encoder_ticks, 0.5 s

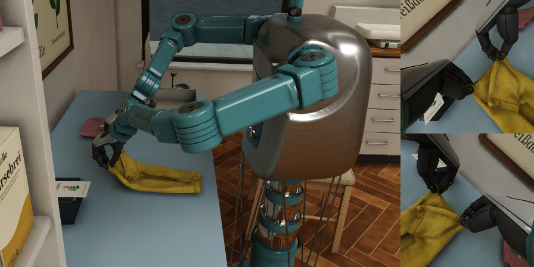R joints 93 23 -116 90 48 -44 86, 548 -60 87, -5 13 -99, 99 16 -3, 0, tips 17 44 123, 22 58 126, 4 54 124. L joints 79 26 -96 85 51 -47 57, 559 55 87, -7 -12 -99, -95 32 3, 0, tips 15 -43 122, 21 -58 126, 4 -56 125. Torso joints 357. Base. Camera 372 1104 710, -7 -90 -44, -100 5 5
3102,2311,723,3072,2597,1552,3025,0,17,44,123,22,58,126,4,54,124,2945,2344,959,3009,2632,1515,2702,0,15,-43,122,21,-58,126,4,-56,125,357,0,0,2048

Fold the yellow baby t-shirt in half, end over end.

3143,2364,741,3218,2555,1481,3079,0,17,56,118,21,45,121,4,50,122,2966,2410,976,3168,2584,1452,2767,0,17,-56,117,20,-45,121,4,-51,123,358,0,0,2048
